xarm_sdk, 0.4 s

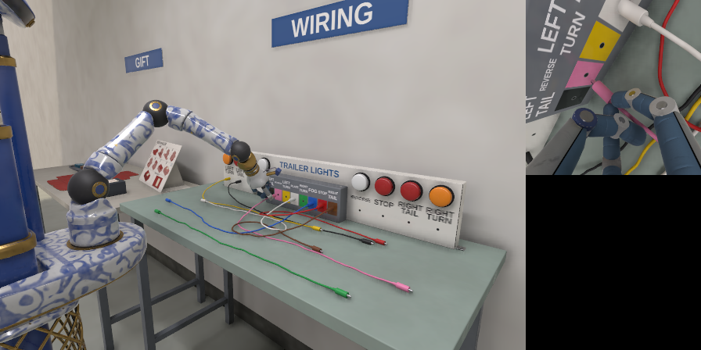R 642 -244 57, 60 -4 -80, -79 7 -61, 12, tips 0 26 111, 8 1 143, -7 1 143. Base. Camera -343 -999 426, 76 61 -22, 62 -78 -1
arm.set_servo_cartesian([641.6, -243.7, 56.9, -142.8, 0.2, -94.5])
arm.set_gripper_position(71)
arm.move_thumb(0.0, 25.8, 111.5)
arm.move_index(8.3, 1.5, 142.7)
arm.move_middle(-7.3, 1.0, 142.9)
base.move(0.0, 0.0, 0.0)

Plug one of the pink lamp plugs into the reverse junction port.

arm.set_servo_cartesian([654.5, -242.9, 54.4, -143.6, 0.6, -94.6])
arm.set_gripper_position(86)
arm.move_index(-9.2, -0.2, 132.4)
arm.move_middle(10.2, -0.6, 132.6)
base.move(0.2, 0.0, 0.0)
